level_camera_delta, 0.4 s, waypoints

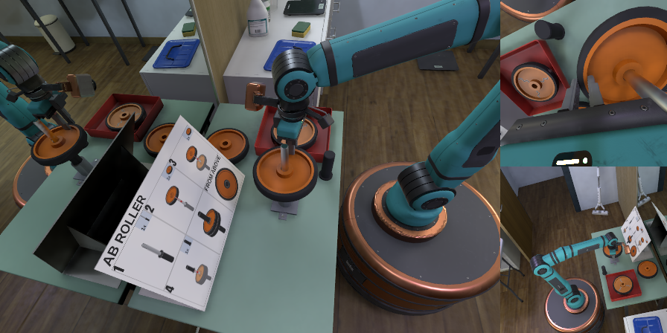R 52 555 480, 0 100 0, -36 0 -93, 17. Camera 734, -9 79 60, 99 12 0

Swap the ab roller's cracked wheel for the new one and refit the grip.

R500526500499500500483
